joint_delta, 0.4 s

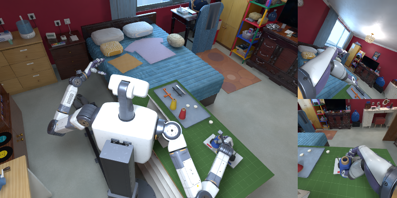R joints -61 29 60 124 65 -41 49, 284 -552 194, 54 34 -77, 53 -85 0, 38, tips 15 18 124, 24 70 126, 6 72 125, -10 42 56, -22 42 51. L joints -1 49 24 120 92 -33 37, 523 319 464, 47 -87 -16, -83 -37 -42, 96, tips 15 12 123, 21 -106 124, 4 -106 125, -13 -107 122, -28 -104 102. Torso joints 837. Base. Camera -508 -208 1276, 69 13 -71, 21 -98 3

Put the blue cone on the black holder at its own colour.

R623535608341627346316485t502524495i499489498m500488496r500500500l500500500 L500501500500499500501500 B500500500
